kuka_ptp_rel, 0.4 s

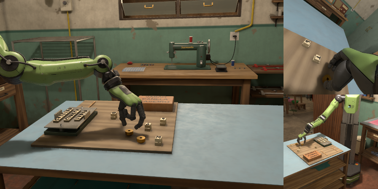R joints 26 32 62 -68 48, 553 -522 51, -5 -3 -100, 53 -85 0, 38, tips 15 20 124, 23 73 125, 6 73 125, -10 40 66. Torso joints 783. Base. Camera 149 -1314 407, 48 84 -27, 86 -50 -3

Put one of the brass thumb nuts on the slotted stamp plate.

PTP_REL {A1 -1.19, A2 -0.46, A3 -2.34, A4 3.79, A5 -0.16}
GRIP(38.1)
